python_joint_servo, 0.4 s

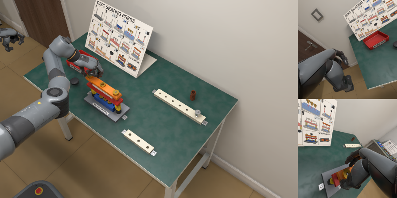R joints 75 6 -78 57 43 -94 116, 655 54 179, 0 1 -100, 67 -74 -1, 50, tips 15 11 123, 26 78 124, 6 78 124, -13 41 66. L joints -20 72 6 119 45 -57 43, 492 469 205, 0 -1 -100, -97 -26 0, 19, tips 17 -22 108, 26 -70 109, 6 -44 75, -13 -40 67. Torso joints 730. Base. Camera 143 -817 1222, 45 42 -79, 69 -72 0
right.servo_j([1.304, 0.104, -1.366, 1.003, 0.752, -1.641, 2.030])
right.gripper.move(0.050)
right.move_thumb(0.015, 0.011, 0.123)
right.move_index(0.026, 0.078, 0.124)
right.move_middle(0.006, 0.078, 0.124)
right.move_ring(-0.013, 0.041, 0.066)
left.servo_j([-0.342, 1.249, 0.100, 2.078, 0.786, -0.989, 0.749])
left.gripper.move(0.019)
left.move_thumb(0.017, -0.022, 0.108)
left.move_index(0.026, -0.070, 0.109)
left.move_middle(0.006, -0.044, 0.075)
left.move_ring(-0.013, -0.040, 0.067)
torso.move(0.730)
base.move(0.000, 0.000, 0.000)

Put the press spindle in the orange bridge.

right.servo_j([1.334, 0.123, -1.383, 1.030, 0.793, -1.648, 2.040])
right.gripper.move(0.046)
right.move_thumb(0.016, 0.016, 0.123)
left.servo_j([-0.342, 1.249, 0.099, 2.080, 0.784, -0.990, 0.751])
left.move_ring(-0.013, -0.040, 0.066)
base.move(0.000, 0.000, -0.001)
